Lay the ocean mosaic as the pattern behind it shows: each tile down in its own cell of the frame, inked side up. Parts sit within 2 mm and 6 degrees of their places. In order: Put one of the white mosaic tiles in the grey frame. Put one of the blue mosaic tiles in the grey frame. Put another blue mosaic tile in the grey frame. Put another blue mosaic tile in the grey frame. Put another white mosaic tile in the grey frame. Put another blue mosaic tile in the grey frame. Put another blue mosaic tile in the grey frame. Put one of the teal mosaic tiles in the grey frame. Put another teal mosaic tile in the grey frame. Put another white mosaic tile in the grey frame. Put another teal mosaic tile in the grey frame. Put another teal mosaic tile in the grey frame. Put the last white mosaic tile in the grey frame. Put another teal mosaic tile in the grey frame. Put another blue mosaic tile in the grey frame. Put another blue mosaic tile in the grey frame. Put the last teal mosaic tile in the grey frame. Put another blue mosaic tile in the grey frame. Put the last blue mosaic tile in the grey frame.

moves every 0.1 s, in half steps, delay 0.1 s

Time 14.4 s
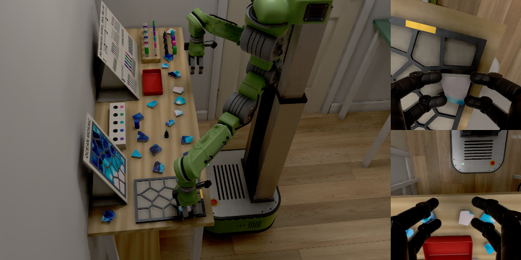C548 R509793606500600500512500401048t518468647i518532647m482532647r482469647e581755618 L503819436500600501534501406035t518525630i518474630m482480631r482520630e547749498

L502512501
L501506502
L501506502t500495497i500507497m500507497r500493497
Lt500498499i500502499m500502499r500498499
Lt500501500i500499500m500499500r500501500
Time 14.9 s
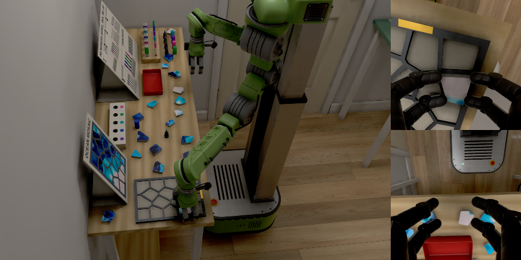C548 R509793606500600500512500401048t518468647i518532647m482532647r482469647e581755618 L503821436500600500533500406036t519526630i518474630m482480631r482520630e548750498

hold
Lt500502500i500498500m500498500r500502500
Lt500503500i500497500m500497500r500503500
Lt500506501i500494502m500492500r500508500
Lt500504500m500492500
L500498500t500501500i500498500
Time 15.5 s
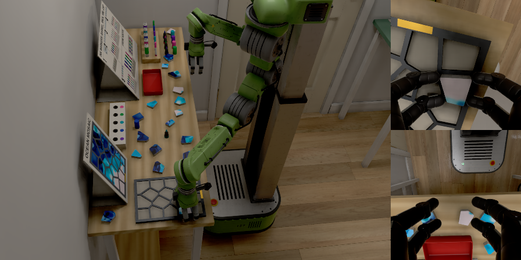C548 R509793606500600500512500401048t518468647i518532647m482532647r482469647e581755618 L503821436500600500533500406046t519531631i518469631m482474631r482526631e548750498

Lt500498500
hold
L501492502i500501500
L501484502i500502500
L500474500
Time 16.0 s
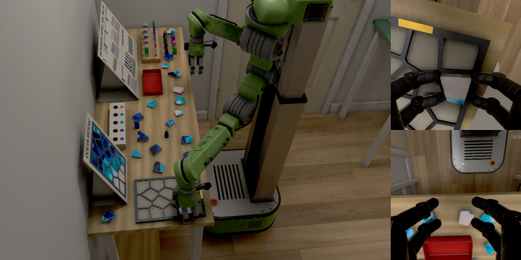C548 R509793606500600500512500401048t518468647i518532647m482532647r482469647e581755618 L503820436500600500533500406045t519530631i518469631m482470631r482529631e548749499

L497468503t500502500i500499500m500498500r500503500
L479462516500502500500
L459462533500504500500t500502500r500502500
L436468548500506500500
L421478560502506499500
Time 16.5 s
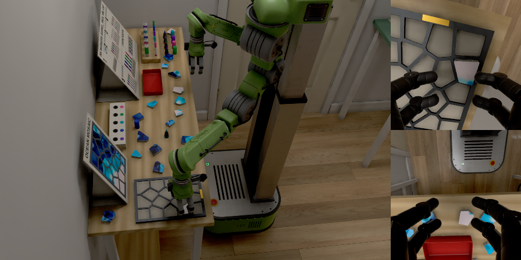C548 R509793606500600500512500401048t518468647i518532647m482532647r482469647e581755618 L495811442500600499531499405048t519532631i518468631m482468631r482532631e546747500

L412484568502506499500
L415488572500506500500
L416492574501508502500
L419494577502508501500
L424494582502506501500
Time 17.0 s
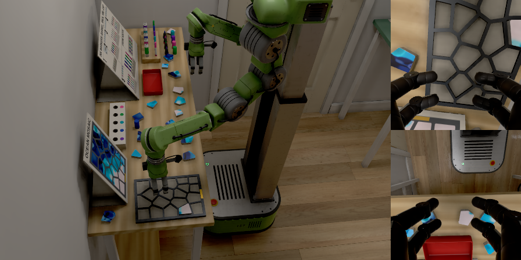C548 R509793606500600500512500401048t518468647i518532647m482532647r482469647e581755618 L472808461501600500525500403048t519532631i518468631m482468631r482532631e537746501

L429494585501506502500
L436496589501508502500
L446496595501508502500
L463496603501506502500
L485496607502506501500
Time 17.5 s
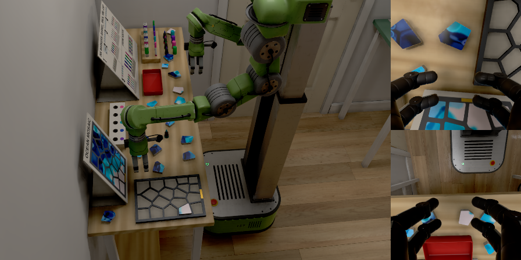C548 R509793606500600500512500401048t518468647i518532647m482532647r482469647e581755618 L456808486501600499519499402048t519532631i518468631m482468631r482532631e530747507

L515496604502508501500
L544496598502508501500
L570496585502508499500
L587496571502506499500
L597498555500506500500
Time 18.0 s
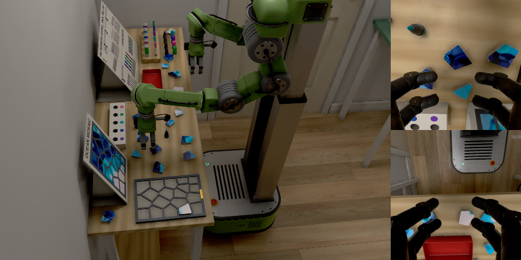C548 R509793606500600500512500401048t518468647i518532647m482532647r482469647e581755618 L468807510500600500513500401048t519532631i518468631m482468631r482532631e545749514

L603500548502508499500
L605504539502508499500
L606506532501506498500
L593508525501506498500
L575510518
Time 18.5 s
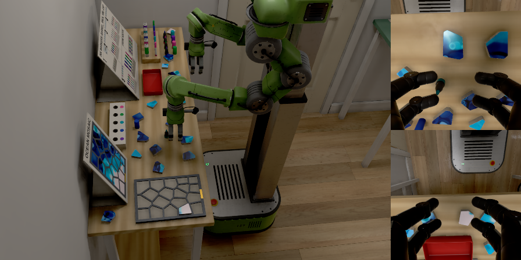C548 R509793606500600500512500401048t518468647i518532647m482532647r482469647e581755618 L494807520499600500506500400048t519532631i518468631m482468631r482532631e571749514

L552512511501504498500e547510492
L534514506e530516494
L517510502e514512496
Re502492499 Le504504499
hold
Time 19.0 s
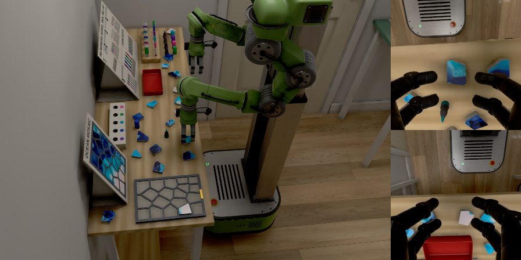C548 R509793606500600500512500401048t518468647i518532647m482532647r482469647e581755618 L503810522500600500505500400048t519532631i518468631m482468631r482532631e579752512

hold
hold
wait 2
L499500498
hold
hold
